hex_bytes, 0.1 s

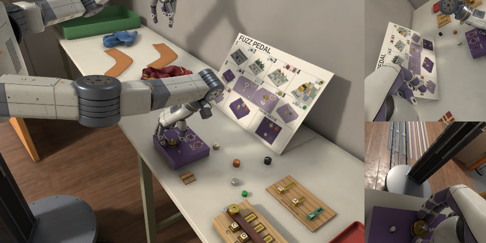R -26 571 663, -1 100 1, -100 -1 -7, 27, tips 15 26 124, 24 68 126, 6 67 125, -10 40 66, -21 39 60. L -67 305 1030, 0 100 0, -79 0 62, 38, tips 15 -11 124, 15 -83 126, 7 -44 74, -10 -40 66, -21 -39 60. Base. Camera 627, 1 60 80, 100 -1 0

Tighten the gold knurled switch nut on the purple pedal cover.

800800800800800800B838008008008008008008008008008008008008008008008008008008008008009B9800800800800800800800800800800800800800800800800800800
